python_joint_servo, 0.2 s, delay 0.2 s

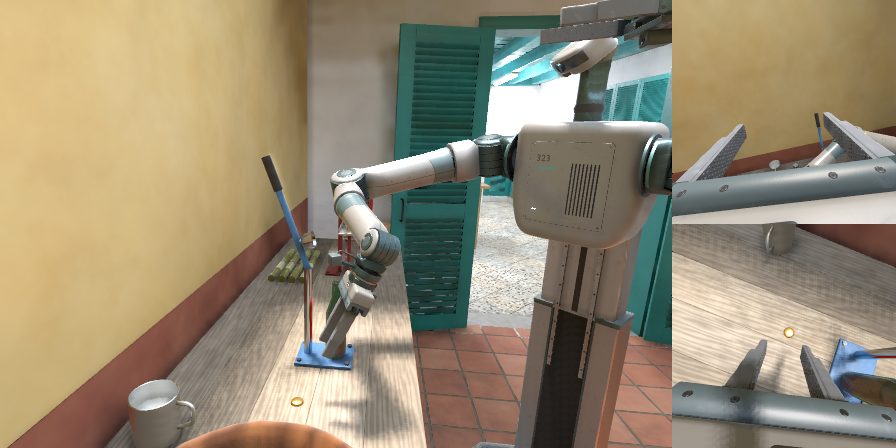R joints 75 37 -97 102 -132 83 103, 673 -242 161, 38 -23 -89, -51 -86 1, 56. L joints 93 46 -29 138 -101 68 50, 453 84 811, 60 -80 -8, -80 -60 1, 128. Torso joints 861. Camera 1174 419 640, -60 -76 -23, -79 62 2
right.servo_j([1.308, 0.647, -1.694, 1.786, -2.306, 1.440, 1.800])
right.gripper.move(0.056)
left.servo_j([1.621, 0.809, -0.504, 2.413, -1.754, 1.183, 0.871])
left.gripper.move(0.128)
torso.move(0.861)

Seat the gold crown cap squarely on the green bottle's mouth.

right.servo_j([1.217, 0.625, -1.735, 1.514, -2.353, 1.197, 1.678])
